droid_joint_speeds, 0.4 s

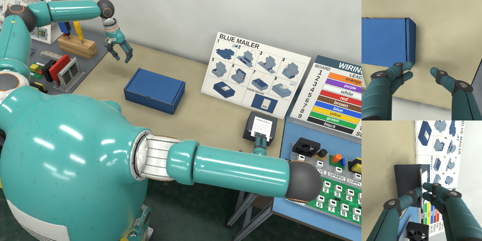R joints 43 102 -100 111 -79 -58 168, 402 -507 882, 97 9 -22, 22 3 98, 0, tips 0 -7 146, 12 10 146, -12 8 147. L joints 95 59 -81 84 105 -76 -46, 541 190 954, 0 -18 -98, -2 98 -18, 35, tips 0 26 146, 12 -26 146, -12 -26 146. Torso joints 473. Base. Camera -243 -363 1734, 57 17 -80, 36 -93 5

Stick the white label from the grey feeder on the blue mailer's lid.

[0.03, 0.13, 0.04, 0.11, 0.01, 0.08, 0.01, 1.00, 0.000, 0.011, -0.004, 0.000, -0.003, 0.000, 0.000, -0.004, -0.002, -0.08, -0.21, 0.10, -0.01, 0.01, 0.18, 0.15, 0.72, 0.000, 0.000, 0.000, 0.000, 0.000, 0.000, 0.000, 0.000, 0.000, 0.000, 0.000, 0.000, 0.000]
